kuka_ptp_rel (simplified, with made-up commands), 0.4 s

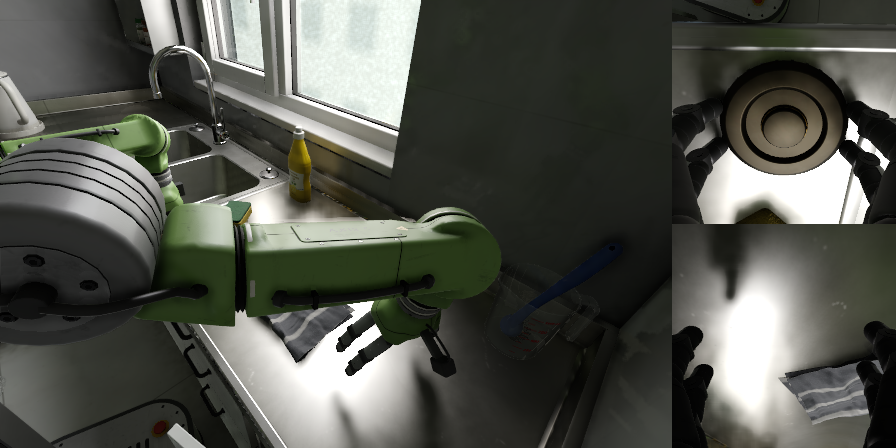R joints 9 26 27 29 163 100 -40, 610 -222 68, 2 25 -97, -100 4 -1, 126, tips 18 -72 147, 18 72 147, -18 72 147, -18 -72 147. L joints 19 -34 40 84 36 -110 -57, 323 278 15, -2 -1 -100, -27 96 0, 98, tips 19 57 147, 18 -57 147, -18 -57 147, -18 57 147. Torso joints 824. Camera 380 -439 513, 40 71 -59, 89 -46 5

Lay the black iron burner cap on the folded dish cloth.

R: PTP_REL {A1 0.04, A2 -0.20, A3 0.17, A4 0.12, A5 -0.02, A6 0.09, A7 -0.07}
L: PTP_REL {A1 -3.31, A2 -2.32, A3 4.73, A4 2.60, A5 2.54, A6 -5.28, A7 6.06}
L: GRIP(83.0)
